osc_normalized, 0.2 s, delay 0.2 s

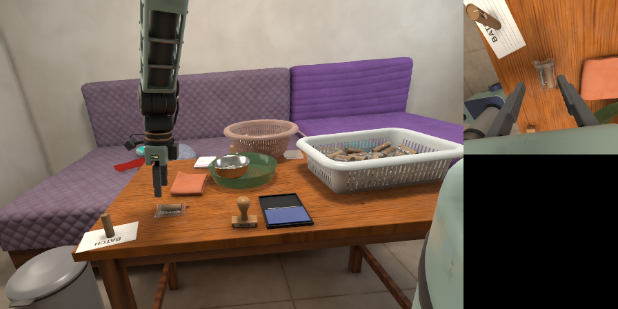R 569 422 77, -1 13 -99, 100 -1 -1, 53. Camera 0 241 359, 94 -1 -33, -4 -100 -8

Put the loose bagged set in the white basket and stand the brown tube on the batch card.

[0.000, 0.011, 0.000, 0.000, 0.000, 0.004, -0.33]
